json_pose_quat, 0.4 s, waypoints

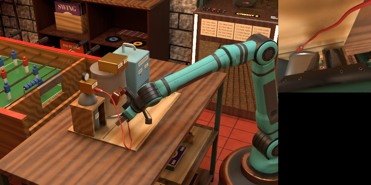R 595 600 72, 64 10 -76, -16 99 -1, 35. Camera -278 1702 1029, 49 -71 -50, -83 -56 -2
{"arm": {"position": [0.595, 0.600, 0.072], "rotation": [0.346, -0.077, 0.935, 0.025], "gripper": 0.035}}

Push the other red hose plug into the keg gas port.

{"arm": {"position": [0.600, 0.569, 0.072], "rotation": [0.363, 0.159, 0.916, -0.068]}}
